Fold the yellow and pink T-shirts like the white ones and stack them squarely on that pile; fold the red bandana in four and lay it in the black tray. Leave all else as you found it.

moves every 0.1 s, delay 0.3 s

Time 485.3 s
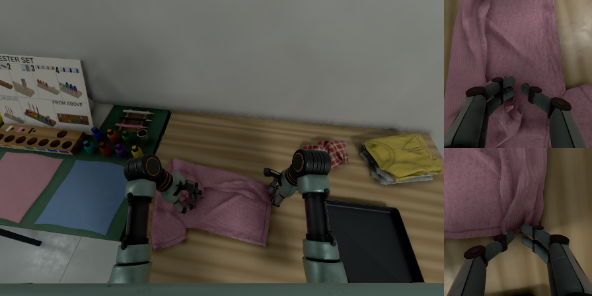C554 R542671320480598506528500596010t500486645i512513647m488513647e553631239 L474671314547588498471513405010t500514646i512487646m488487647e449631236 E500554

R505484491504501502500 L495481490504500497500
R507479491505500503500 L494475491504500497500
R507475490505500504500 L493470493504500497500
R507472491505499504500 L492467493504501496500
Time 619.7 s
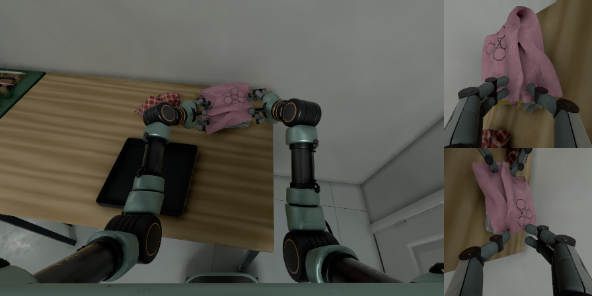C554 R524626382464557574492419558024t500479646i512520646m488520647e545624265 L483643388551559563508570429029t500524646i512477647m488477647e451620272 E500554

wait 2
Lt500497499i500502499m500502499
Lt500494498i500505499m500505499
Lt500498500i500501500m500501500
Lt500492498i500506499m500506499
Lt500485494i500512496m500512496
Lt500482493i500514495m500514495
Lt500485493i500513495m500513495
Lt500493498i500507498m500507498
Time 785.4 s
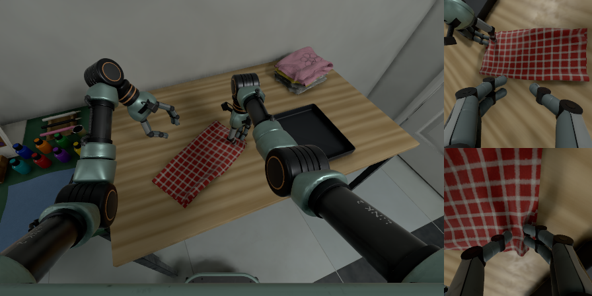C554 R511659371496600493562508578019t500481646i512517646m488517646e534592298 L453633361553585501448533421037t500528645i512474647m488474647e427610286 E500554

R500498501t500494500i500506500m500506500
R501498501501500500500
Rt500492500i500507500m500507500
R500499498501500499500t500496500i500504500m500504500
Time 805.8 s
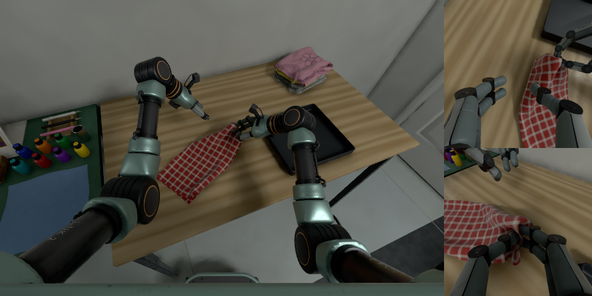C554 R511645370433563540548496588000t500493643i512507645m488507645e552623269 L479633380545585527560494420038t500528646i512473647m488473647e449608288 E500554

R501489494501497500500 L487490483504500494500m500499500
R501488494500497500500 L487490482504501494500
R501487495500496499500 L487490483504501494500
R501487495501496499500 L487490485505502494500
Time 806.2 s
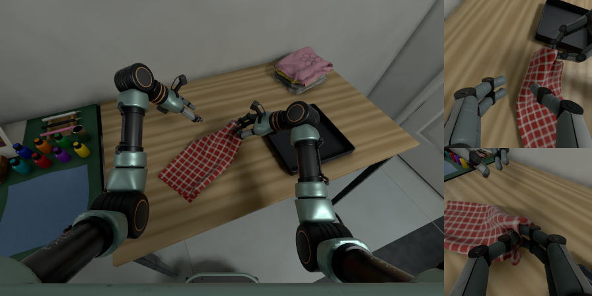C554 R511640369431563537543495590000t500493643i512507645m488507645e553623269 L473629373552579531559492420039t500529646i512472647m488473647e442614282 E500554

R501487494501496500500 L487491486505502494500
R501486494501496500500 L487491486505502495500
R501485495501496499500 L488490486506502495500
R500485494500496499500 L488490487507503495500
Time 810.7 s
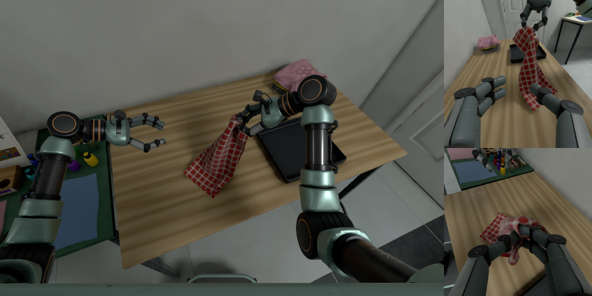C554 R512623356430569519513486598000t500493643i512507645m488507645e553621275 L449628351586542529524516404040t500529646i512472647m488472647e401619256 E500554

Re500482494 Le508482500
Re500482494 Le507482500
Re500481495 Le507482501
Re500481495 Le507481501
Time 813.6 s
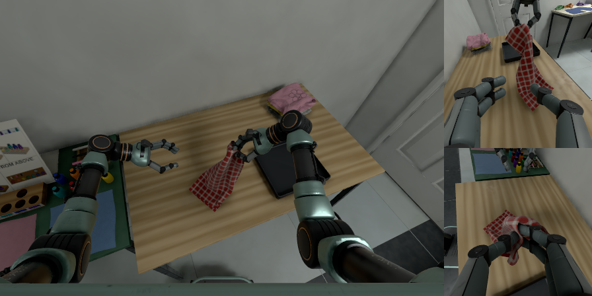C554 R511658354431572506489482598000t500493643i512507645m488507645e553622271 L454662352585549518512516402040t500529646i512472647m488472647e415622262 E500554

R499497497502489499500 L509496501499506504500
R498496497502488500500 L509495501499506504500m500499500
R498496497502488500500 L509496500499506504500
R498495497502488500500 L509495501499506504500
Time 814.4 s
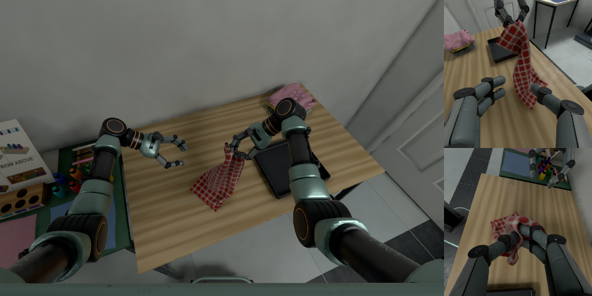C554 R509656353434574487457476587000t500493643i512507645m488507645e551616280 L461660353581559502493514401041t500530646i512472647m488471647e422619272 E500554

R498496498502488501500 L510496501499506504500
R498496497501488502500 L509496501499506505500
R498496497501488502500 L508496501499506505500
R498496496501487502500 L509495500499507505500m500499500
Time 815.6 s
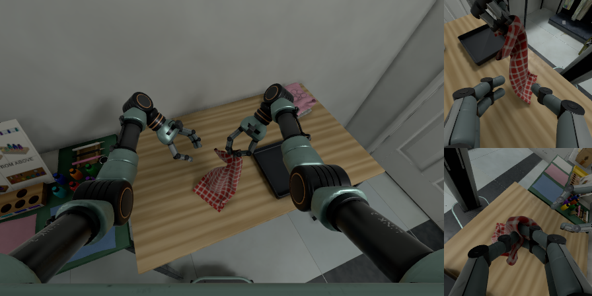C554 R507652350442570459421466552000t500493643i512507645m488507645e548602294 L471657355566572477464503407043t500531646i512471647m488470647e436609288 E500554

hold
hold
L500498498
hold
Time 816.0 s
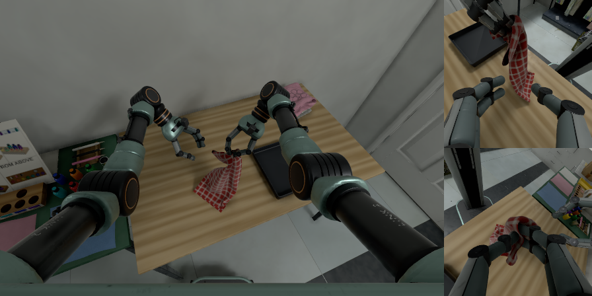C555 R506652349445569453417463543000t500493643i512507645m488507645e547598298 L474656355561574473459500409043t500531646i512471647m488470647e438606291 E500554

R500499497
hold
hold
hold
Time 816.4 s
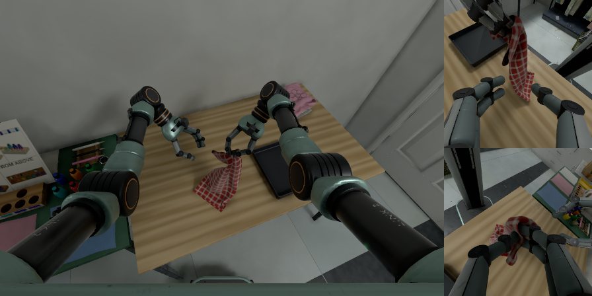C554 R506652349445569453417463543000t500493643i512507645m488507645e547598298 L474656355561574473459500409043t500531646i512471647m488470647e439606291 E500554

hold
L506498499499500499500
L512496501499500498500
L516495501499500498500
L515496501500500498500
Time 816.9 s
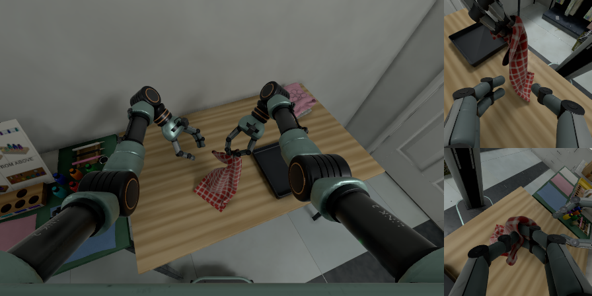C554 R506652349445569453417463543000t500493643i512507645m488507645e547598297 L474656355561574473459500409043t500531646i512471647m488470647e439606291 E500554

R501498498 L514497499500500498500
L513498499499500498500m500501500
L511498499499500498500
L511498499500500498500t500499500i500501500
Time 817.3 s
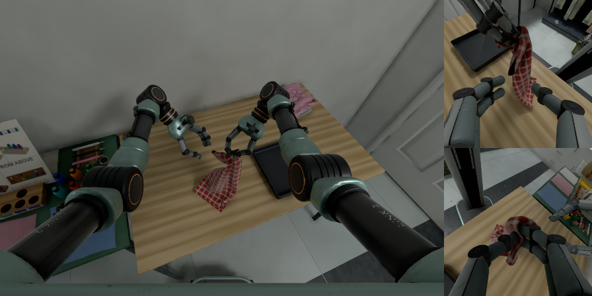C554 R506652349445569453417463543000t500493643i512507645m488507645e547598297 L480655356563572472459500409043t500531646i512471647m488470647e441604293 E500554

L511499497500500498500
L510500496499500498500m500501500
L509501496499500498500t500499500i500501500
L509501497499500498500
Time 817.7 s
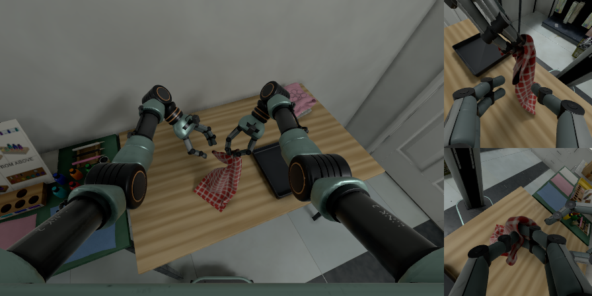C554 R506652349445569453417463543000t500493643i512507645m488507645e547598297 L484654356565570471459501409042t500530646i512471647m488471647e443602294 E500554

L509502496499500498500t500496499i500503499m500504499
L509503495t500498500i500502500m500502500
L508504494500500498500t500496499i500503499m500504499
L508504494499500498500t500499500i500502500m500501500
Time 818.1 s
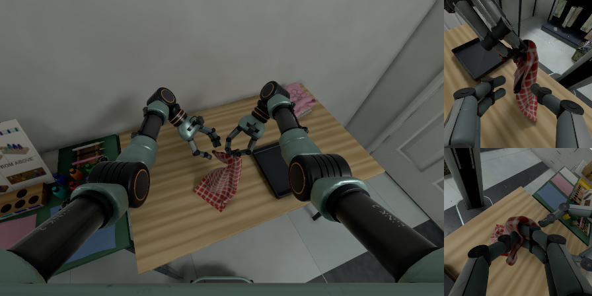C554 R506652349445569453417463543000t500493643i512507645m488507645e547598297 L489655356567567470459500409040t500529646i512472647m488472647e445602294 E500554

L507505494499500498500t500497500i500502500m500503500
L506505494t500500501i500500501m500500501
L503503495500500499500
Lm500499500
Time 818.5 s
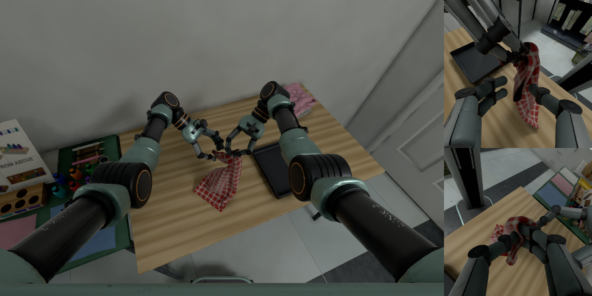C554 R506652349445569453417463543000t500493643i512507645m488507645e547598297 L492658354569565469459500409034t500526645i512475646m488475646e446602294 E500554

L500498498
hold
hold
hold
L500499497
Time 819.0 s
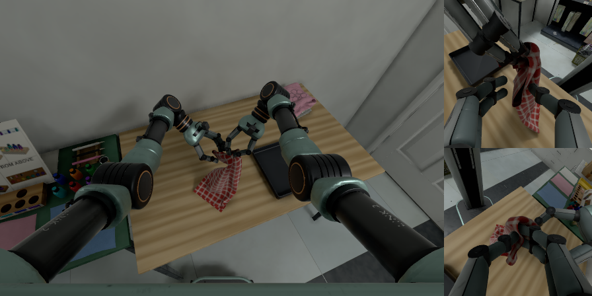C554 R506652349445569453417463543000t500493643i512507645m488507645e547598297 L494659353570564469458501409034t500526646i512474647m488475647e446602294 E500554

L499499497
L499498497
hold
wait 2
Lt500497499i500502499m500502499
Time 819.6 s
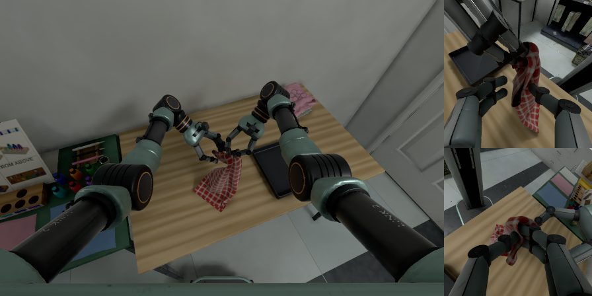C554 R506652349445569453417463543000t500493643i512507645m488507645e547598297 L493659353570564469459501409034t500526646i512474647m488475647e446602293 E500554

Lt500493498i500505499m500505499
Lt500498500i500501500m500501500
Lt500492498i500507499m500506499
Lt500500501i500502501m500502501
Lt500494498i500505499m500504499
Lt500487496i500510497m500510497
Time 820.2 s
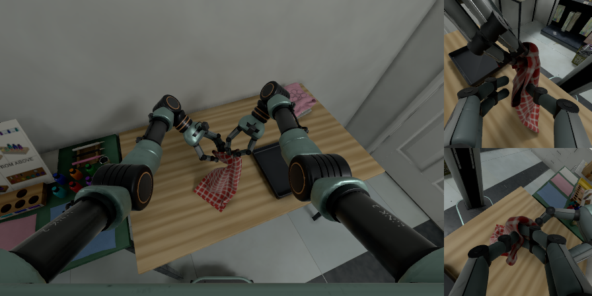C554 R506652349445569453417463543000t500493643i512507645m488507645e547598297 L493659353570564469459501409027t500522645i512477646m488478646e446602293 E500554

Lt500502501i500499500m500499500
Lt500503502i500500501m500499501
Lt500499500i500503500m500502500
Lt500487495i500511497m500511497
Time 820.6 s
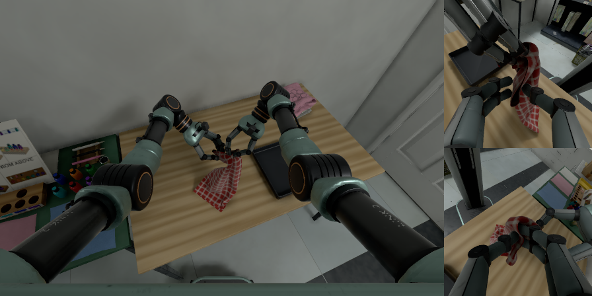C554 R506652349445569453417463543000t500493643i512507645m488507645e547598297 L493659353570564469459501409010t500512642i512485645m488485644e446602293 E500554

Lt500479490i500516494m500517494
Lt500480490i500516493m500516493
Lt500487494i500512496m500511496
Lt500487493i500512495m500512495
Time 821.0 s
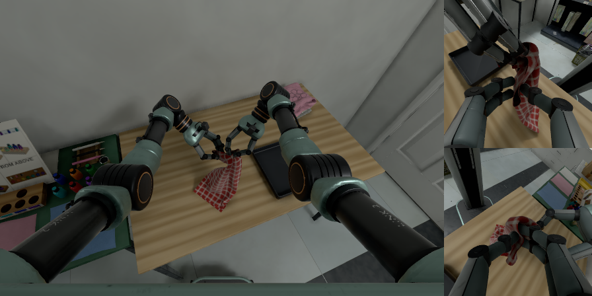C554 R506652349445569453417463543000t500493643i512507645m488507645e547598297 L493659353570564469459501409002t500508641i512490644m488489644e446602293 E500554

Lt500487493i500513495m500513495
Lt500486492i500514494m500514494
hold
Lt500485492
hold
Lm500514494
Lt500484491i500514493
Li500515493
Lm500515493
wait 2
R501497498501504498500 L498496498501499501500
R502496498501508497500 L495493497503498502500
R503495498501510496500 L494491497504497502500
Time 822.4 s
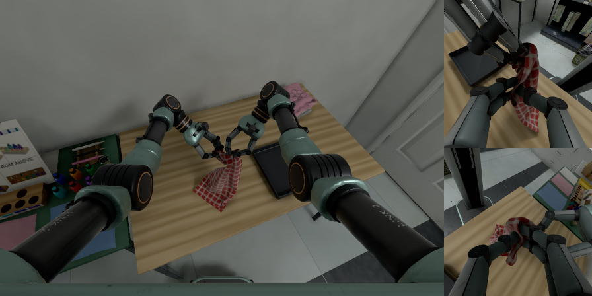C554 R506652349445569453417463543000t500493643i512507645m488507645e547598297 L493659353570564469458501409000t500504641i512494644m488493644e446602293 E500554

R503494498501510496500 L495490496504497502500
R503493499502509497500 L495490497504497501500t500483491
R502494499501509497500 L496491498504497501500
R502494500501510497500 L496490499504496502500
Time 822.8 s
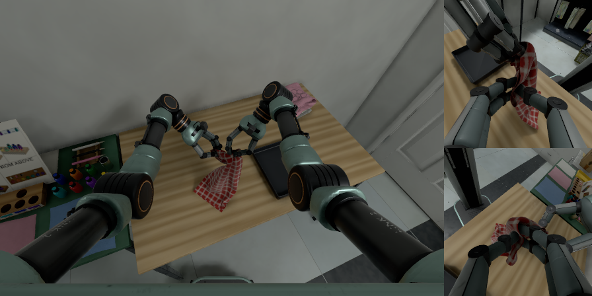C555 R507651349444572459420465550000t500493643i512507645m488507645e547603293 L492657353569567473461503408000t500504641i512494644m488493644e446607289 E500554

R501493500501511498500 L497489499504496502500t500483490i500516492m500516493
R501492499501510498500 L497489498504497501500
R501491499501510498500 L498488498504496501500i500517492m500517492
R501491499501510499500 L498488499504496501500
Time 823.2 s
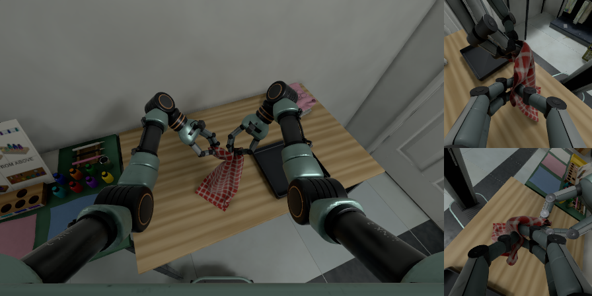C554 R507649350442575469426468560000t500493643i512507645m488507645e548609288 L490653353569570480465507406000t500503642i512493645m488493644e446612284 E500554

R501491500501511499500 L498488499504496501500
R502491500501511499500 L497487499505496501500t500482489
R501489500501510499500 L497487499504496501500
R501489500501511500500 L498486499504496501500
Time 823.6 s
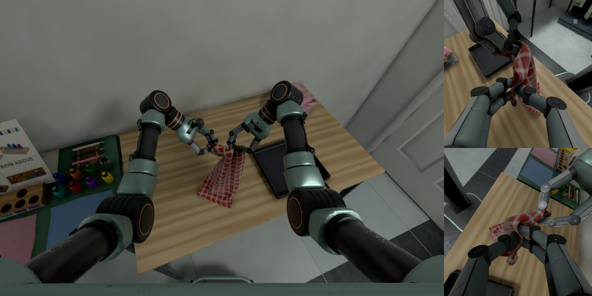C554 R508645350440577479435469570000t500493643i512507645m488507645e548613284 L489649353568572488471512405000t500503642i512494645m488493645e446615280 E500554

R500488500501511500500 L498486499504495501500
R501489500501511500500 L498486499504495501500
R500487500501511501500 L498485499504495501500
R500487500501511501500 L498485499504496500500
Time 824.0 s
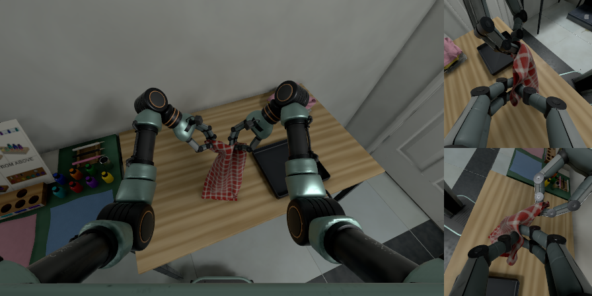C554 R508642351438578490447468579000t500493643i512507645m488507645e548616280 L488644353567574497476517405000t500503642i512494645m488493645e447617277 E500554

R500486501501511501500 L498485499504495500500
R500486501500511502500 L498484499505495500500
R500486500500511502500 L498484499504495500500
R500485500501511502500 L499483499504495500500
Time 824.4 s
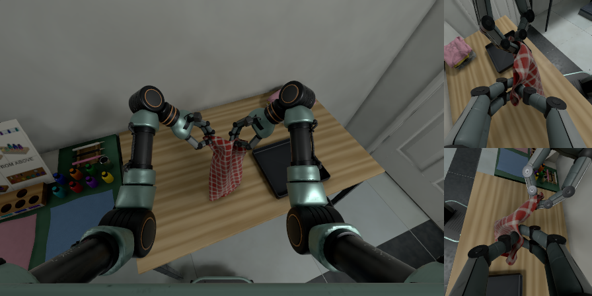C554 R508637352437578501460467586000t500493643i512507645m488507645e547618276 L487638354566575506482523404000t500503642i512494645m488493645e447619274 E500554

R499484501501510503500 L499483499504495500500
R499484501501510503500 L499483499504495500500
R500484501500511503500 L499483499504495500500
R499484501500511503500 L500482499504494499500
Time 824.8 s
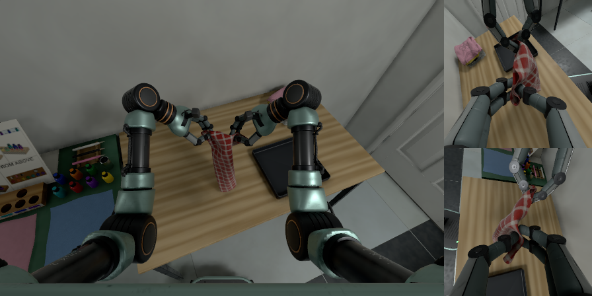C554 R509632353436576510474466590000t500493643i512507645m488507645e547620274 L486633354566574514489528405000t500503642i512494645m488493645e448620272 E500554

R499484501501510503500 L500483500504495499500
R499489500501506502500 L500488499503497500500
R500495499 L500494499
L500499499
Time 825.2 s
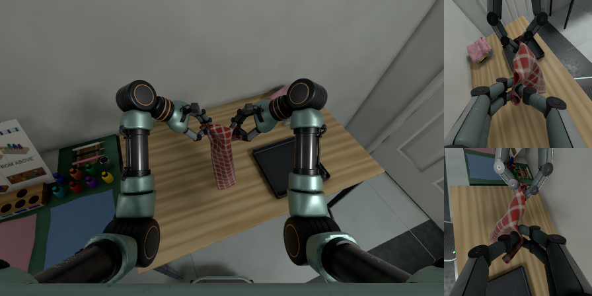C554 R508625354435573522491465593000t500493643i512507645m488507645e545621272 L485625354564573525497534406000t500503642i512494645m488493645e450621270 E500554

hold
hold
hold
hold
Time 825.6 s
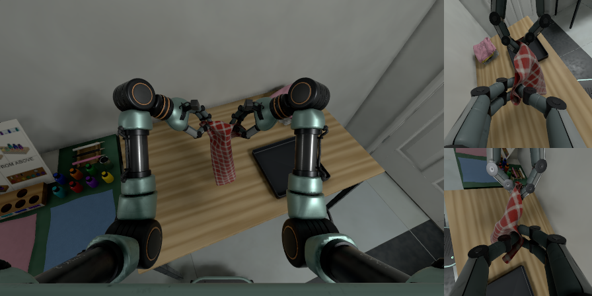C554 R508622355436572526497464593000t500493643i512507645m488507645e545621272 L485622355563572528500537407000t500503642i512494645m488493645e451621270 E500554

L500499499
hold
hold
hold
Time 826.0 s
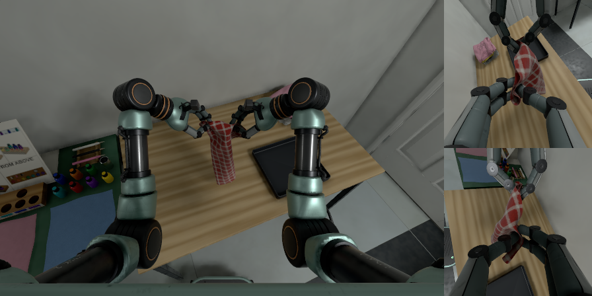C554 R508622355435572526497464593000t500493643i512507645m488507645e545621271 L485622355563572528500537407000t500503642i512494645m488493645e451621270 E500554

hold
hold
hold
hold
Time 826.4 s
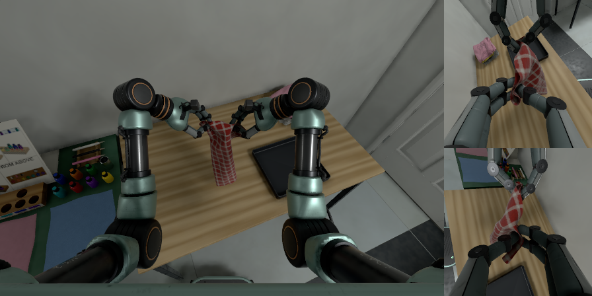C554 R508622355435572526497464593000t500493643i512507645m488507645e545621271 L485622355563572528500537407000t500503642i512494645m488493645e451621270 E500554

hold
hold
hold
hold
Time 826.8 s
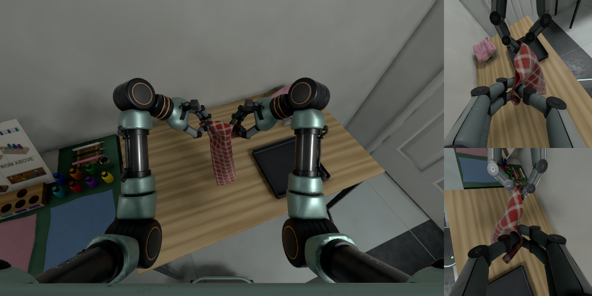C554 R508622355435572526497464593000t500493643i512507645m488507645e545621271 L485622355563572528500537407000t500503642i512494645m488493645e451621270 E500554

hold
hold
hold
hold
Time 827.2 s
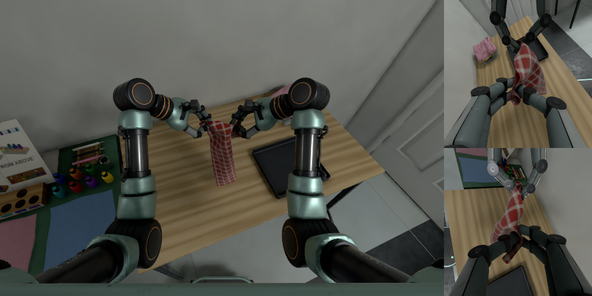C554 R508622355435572526497464593000t500493643i512507645m488507645e545621271 L485622355563572528500537407000t500503642i512494645m488493645e451621270 E500554

R500499503498501499500 L500498504498499501500
R500499508497502497500 L500497508497499503500
R500499512497502496500 L500497511496499503500
R500499512496502496500 L500497512496498504500
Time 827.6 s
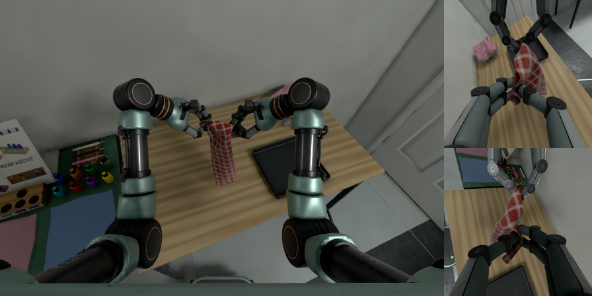C554 R508622355435572526497464593000t500493643i512507645m488507645e545621271 L485622355563572528500537407000t500503642i512494645m488493645e451621270 E500554

R500500511496502496500 L499497511496498504500
R500499510497502496500 L500496510497499504500
R501499509497501496500 L500496509497499504500
R500499510497501496500 L500495510497498504500i500517491
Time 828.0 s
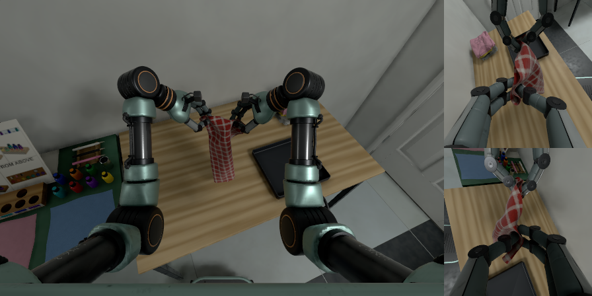C554 R508622360440577523498470595000t500493643i512507645m488507645e544618276 L485621360559577525500531405000t500503642i512494645m488494645e452617276 E500554

R500500511497502496500 L500496511497498504500
R500499511497502495500 L500497511497499504500
R500499510497501495500 L500497510496499504500
R500499510497501496500 L499496510497499505500
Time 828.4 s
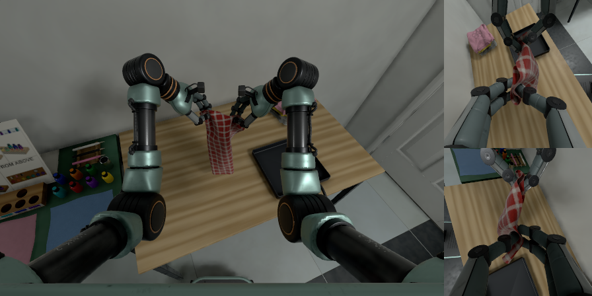C554 R508623365445581520498474597000t500493643i512507645m488507645e542614282 L485620365554581522500526403000t500503642i512494645m488494644e453613282 E500554

R500499511497501496500 L499496510497499505500
R500499510497502495500 L500496510497499505500
R500499510497502495500 L500496511497498505500
R500499510497501495500 L500496511497498505500
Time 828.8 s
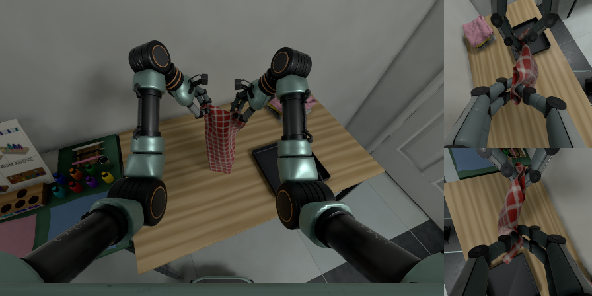C554 R508623369451585517498479598000t500493643i512507645m488507645e541609287 L485619369549586518500521402000t500503642i512494645m488494644e454607287 E500554

R500499511497501495500 L500496510497499505500
R500499510498501495500 L500496509497499504500
L500497505499499503500
Rt500508497
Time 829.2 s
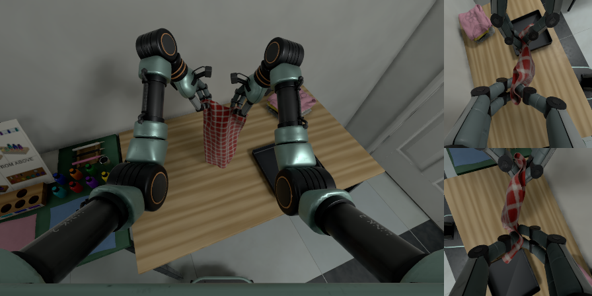C554 R508623374457589514499484599000t500493643i512507645m488507645e540603292 L484618375542590515501516401000t500503642i512494645m488494644e455601293 E500554

R500499498500500500500 L500499498
Ri500493497m500493497
hold
hold
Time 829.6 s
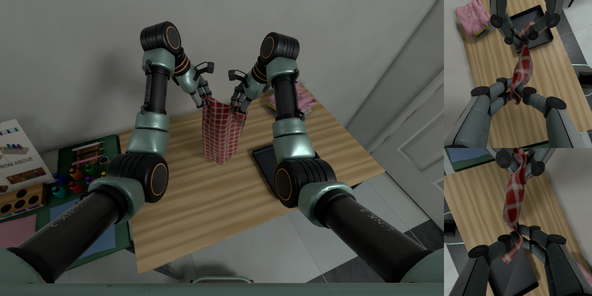C555 R509623377461591513499486599000t500494643i512507645m488507645e540599295 L484618377539591513501514401000t500503642i512494645m488494644e455597296 E500554

hold
hold
R501499499
hold
